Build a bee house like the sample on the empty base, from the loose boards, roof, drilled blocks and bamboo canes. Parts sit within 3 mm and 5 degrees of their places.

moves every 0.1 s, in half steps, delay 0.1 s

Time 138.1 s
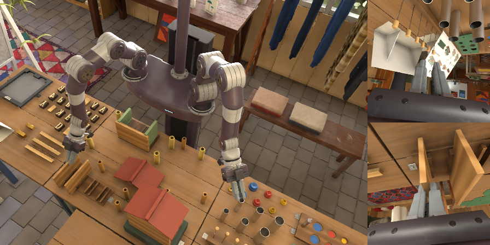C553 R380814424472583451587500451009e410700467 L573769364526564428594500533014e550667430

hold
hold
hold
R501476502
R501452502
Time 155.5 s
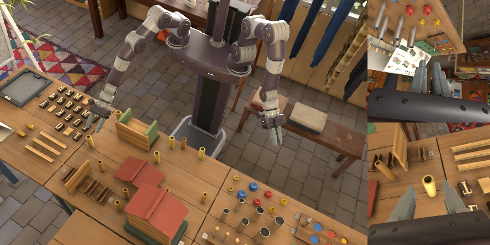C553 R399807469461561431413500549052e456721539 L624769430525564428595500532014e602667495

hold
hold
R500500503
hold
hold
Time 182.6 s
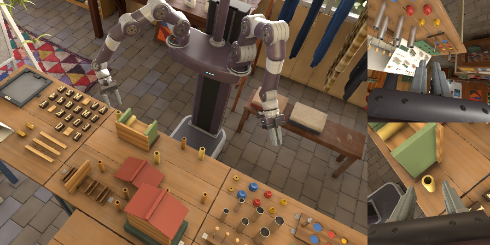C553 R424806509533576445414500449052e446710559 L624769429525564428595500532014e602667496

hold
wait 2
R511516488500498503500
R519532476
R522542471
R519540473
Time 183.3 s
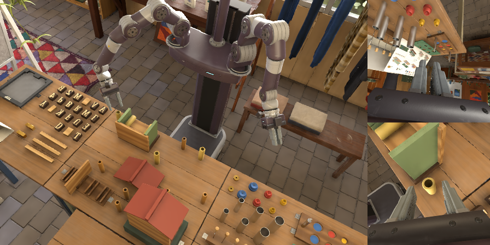C553 R426811506533577445414499448052e447715556 L624769430525564428595500532014e602667496

R514526483
R506510492
hold
hold
R501498502500502500467
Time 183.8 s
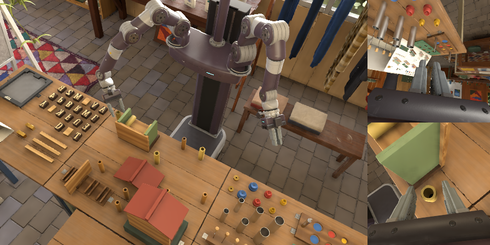C553 R428816502533577445414499448052e448718554 L624769430525564428595500532014e602667496

hold
R501498502500500500500
hold
hold
hold
R503474503
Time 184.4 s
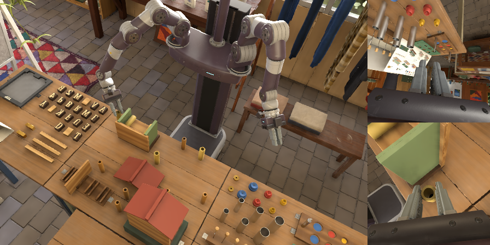C553 R428816502532577445414499449028e448718554 L624769429525564428595500532014e602667496

R504450507502500499500
R513438518502502496500
R522440526504504492500
R523452525504504492500
R520464520502504490500
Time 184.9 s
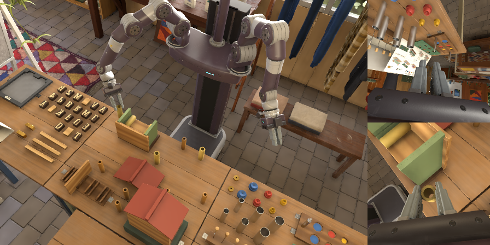C553 R431804506533577445413503451028e451705557 L624769430525564428595500532014e602667496

R524464519503516482500
R530458520505532472500
R535454520506550458500
R537458516507562447500
R534462513507568440500
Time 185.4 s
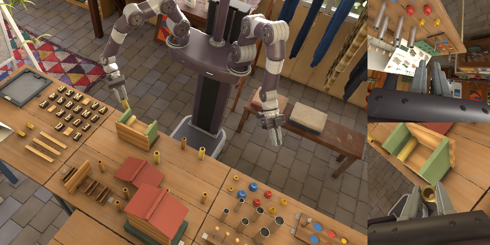C553 R438794510535571438406527478028e454695562 L624769429525564428595500532014e602667496

R532466510507570437500
R531470508507570437500
R529472507508568438500
R529474507508568435500
R529478504508568435500
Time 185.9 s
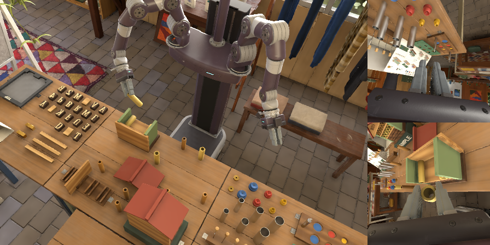C553 R446786512525557422441573534028e458689567 L624769429525564428595500532014e602667495

R529480504508566435500
R529482504508566435500
R532484504508564435500
R534486503508564435500e535476494
R535488502509566433500
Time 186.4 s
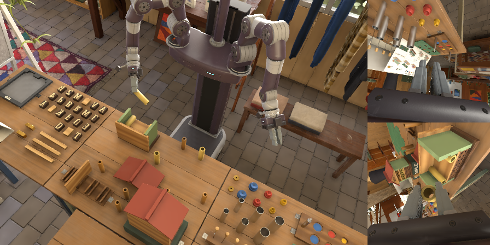C553 R454781513507554416520582554028e465682567 L624769430525564428595500532014e602667495

R538492499508564435500
R543496498508566435500
R547500494510566437500
R553508489508568438500
R557518481507570440500
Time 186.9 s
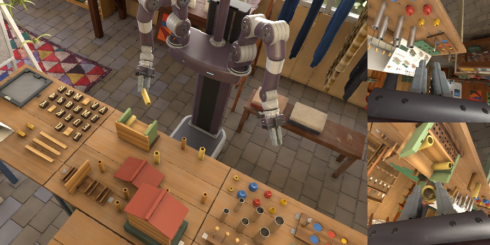C553 R466780512490561421586546524028e476676558 L624769430525564428595500532014e602667495

R549532469502572446500
R542546460497572456500
R525550458493560470500
R509546464490546479500
R498534473491530489500
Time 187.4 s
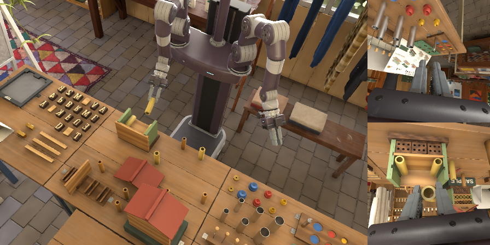C553 R476791502471567432594507467028e493685540 L624769429525564428595500532014e602667495

R494528481493518495500
R489536475493512498500
R484546469493508498500
R484552469496504498500
R487548475
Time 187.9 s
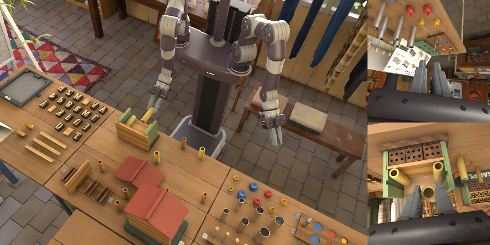C553 R474801494464564432589501454028e494697532 L624769429525564428595500532014e602667495

R490530488
hold
hold
hold
R500500503500502500500
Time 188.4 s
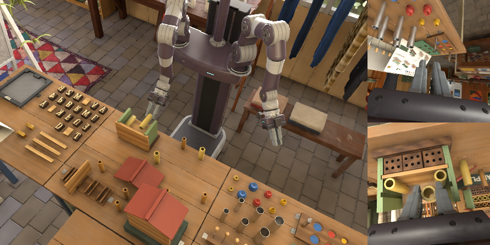C553 R472807492464564432589500454028e493701531 L624769429525564428595500532014e602667495

hold
R499512498
R497534497502500499500
R495546497
R496540498502502499500
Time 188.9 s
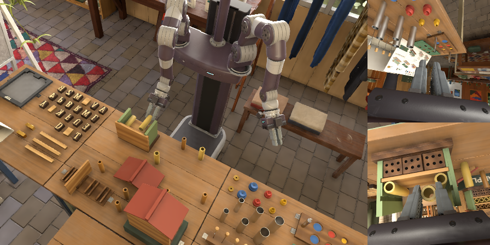C553 R472812491464565433588500453028e493707529 L624769429525564428595500532014e602667495

R497528500
R500512503
R501502504499500498510
hold
R498502504502500499500
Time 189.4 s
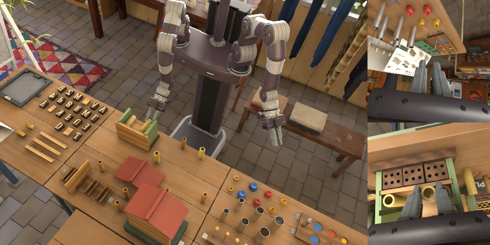C553 R472817490463565433588500452038e493711528 L624769429525564428595500532014e602667495

hold
R500498503
hold
hold
hold
hold
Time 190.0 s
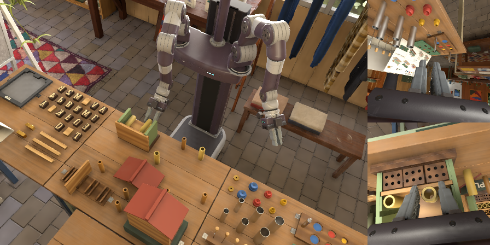C553 R471817490464565433588500452038e493711528 L624769429525564428595500532014e602667495

hold
R498498504
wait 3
R504500515
R512500527
R517498533
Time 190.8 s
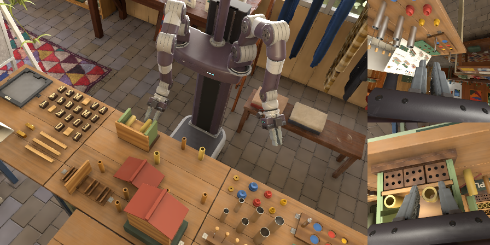C553 R472817492464565434588500452038e493711528 L624769429525564428595500532014e602667495

R517498530
R511500519
hold
hold
R500498503500500500474
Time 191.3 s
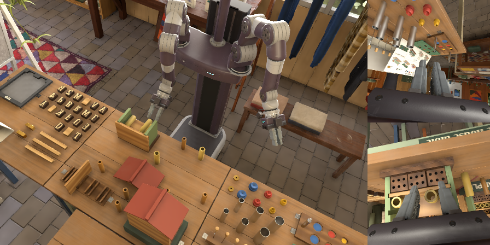C553 R475817497464565433588500452038e495711529 L624769429525564428595500532014e602667495

R500498503
hold
hold
R498498501
R494498492
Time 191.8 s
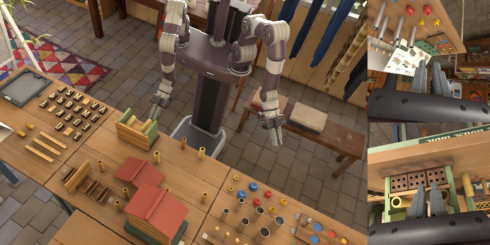C553 R475817497464565434588500452012e495711529 L624769429525564428595500532014e602667495

R489498483
R486498478
R486500478
R486498480
R490498485
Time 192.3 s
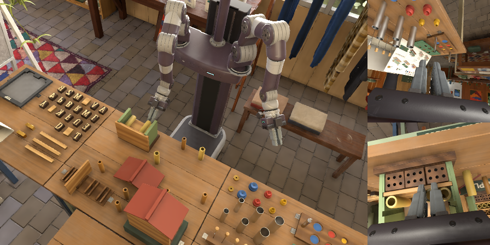C553 R472817491464565434588500452012e493711528 L624769429525564428595500532014e602667495

R494498492
hold
hold
hold
R511488522
R521478540500500500540
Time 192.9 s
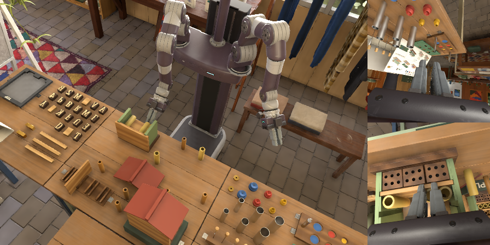C553 R471817490464565434588500452012e493710528 L624769429525564428595500532014e602667495

R525472539500502497500
R525472526500504494500
R530468514499508490500
R539464503497514487500
R562458487492524478500
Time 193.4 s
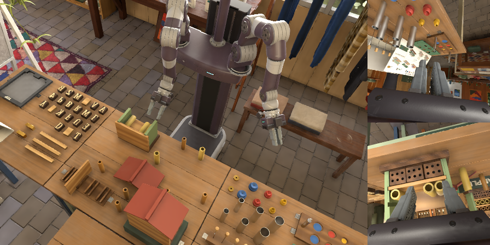C553 R478809497464567435585495448052e501701530 L624769429525564428595500532014e602667495

R586454472486536465500
R598458461478552453500
R599464456472564445500
R589474456471570441500
R579482460472570439500
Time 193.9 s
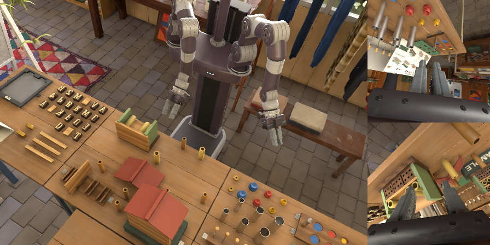C553 R501799488462569439547457423052e522691533 L625769429525564428595500532014e602667495

R570488462474570441500
R567492462472572439500
R566494463474572438500
R564496464477570438500
R563496463478570437500
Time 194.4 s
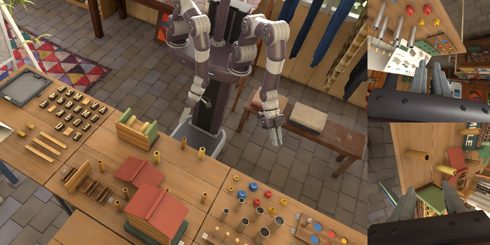C553 R519797477464576446464435433052e530690533 L624769429525564428595500532014e602667495

R561500461480568439500
R563504457481568437500
R565506456482566439500
R560508457486558446500
R550512460488548455500
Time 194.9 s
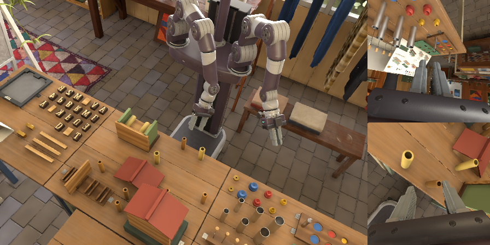C553 R536798465476584451407466486052e534694529 L624769429525564428595500532014e602667495

R534512472491534468500
R520510480495522478500
R514512483496516483500
R514516480496518483500
R513520476496520483500
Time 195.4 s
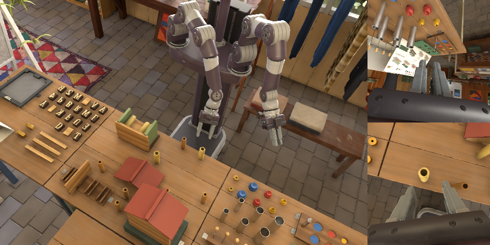C553 R544802458484586452401490514052e535699525 L624769429525564428595500532014e601667496

R510522478496518483500
R505516488498512488500
hold
hold
hold
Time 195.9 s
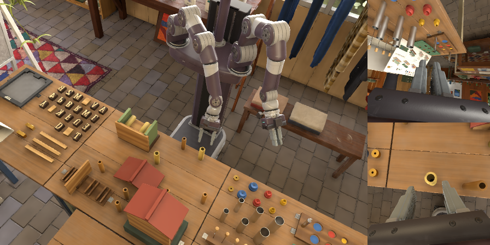C553 R546806453487587452403500525052e535703523 L624769429525564428595500532014e601667496

hold
hold
R490514485
R481532469
R480544464
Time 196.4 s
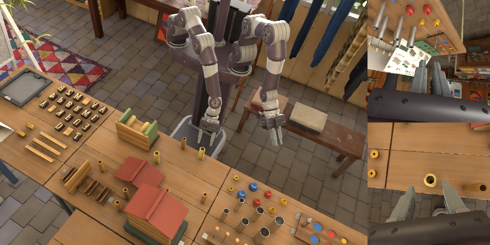C553 R544809450487587452403499525052e534707520 L624769430525564428595500532014e601667496

R486546468
R492532481
R498512494
R500500500
hold
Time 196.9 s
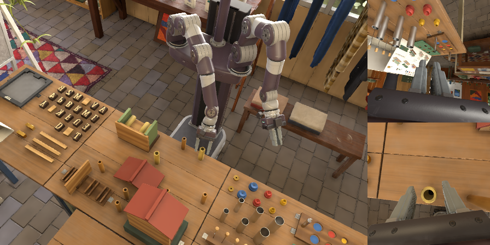C553 R542816445487587452403500525052e533715517 L624769429525564428595500532014e602667496

hold
R498498501497500500467
hold
R500498503500500500500
hold
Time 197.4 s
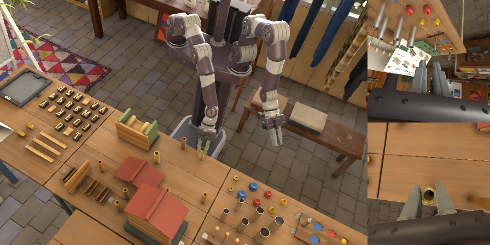C553 R542816445487586451403500525028e533715517 L624769429525564428595500532014e601667496

hold
hold
R498472504
R498442504498498501500
R494418508500494506500
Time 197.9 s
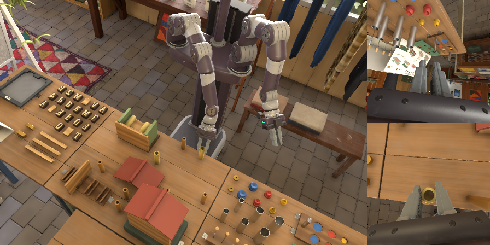C553 R542811445488586451403500524028e533710518 L624769429525564428595500532014e601667496

R489410512499490511500
R488426510500490513500
R488452510500490513500
R483460511500484518500
R477450517501478526500
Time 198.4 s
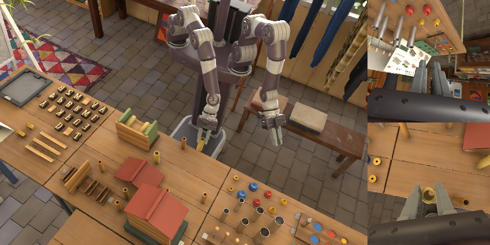C553 R539795448483584449402488513028e532696522 L624769429525564428595500532014e601667495

R462436529504466541500
R448426541507454557500
R436426549511448569500
R429434552515444576500
R427448553517442580500
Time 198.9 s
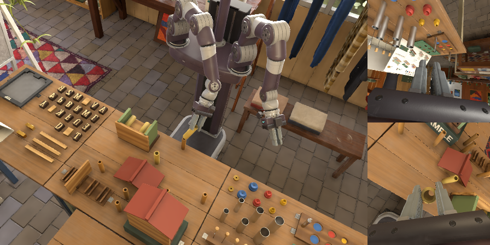C553 R526778458464574444423442472028e530681531 L624769429525564428595500532014e602667495

R426456552519442578500
R426466552522442578500e485482531
R427472553525444579500
R427480553527444579500
R426484555529442578500
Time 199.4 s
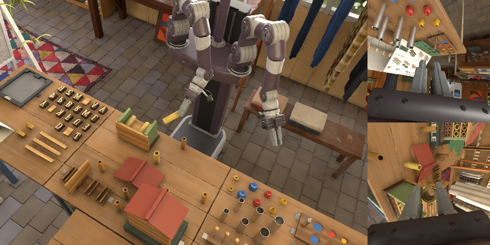C553 R507769471451556434500424435028e525675539 L624769430525565428595500532014e601667496

R420496557532442575500
R415504561535444572500
R408516565537446568500
R401530568537450563500
R401548568535458551500
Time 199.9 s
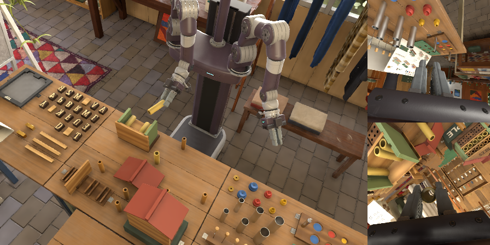C553 R484772487455549425572471437028e510676540 L624769429525564428595500532014e601667496

R404562563529468538500
R410576552521478524500
R423582539511484517500
R447572524506490510500
R466556513502494506500
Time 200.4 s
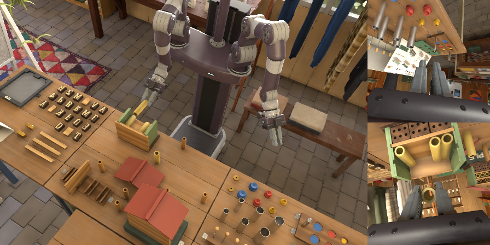C553 R464791499459552425587498451028e485693536 L624769429525564428595500532014e601667496

R477548504
R482550500498498501500
R483556496497498503500
R485554494
R490536498
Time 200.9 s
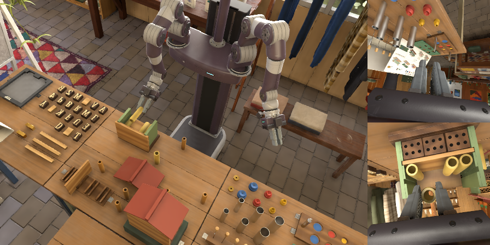C553 R459805498459550423588500453028e478709534 L624769429525564428595500532014e601667496

hold
hold
hold
hold
hold
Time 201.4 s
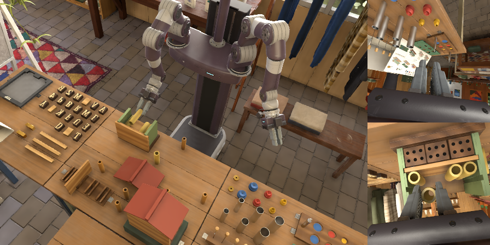C553 R458807498459550424588500453028e477710534 L624769429525564428595500532014e601667496

R500498500
R500498500
hold
hold
R500524503
R501546502498502501500
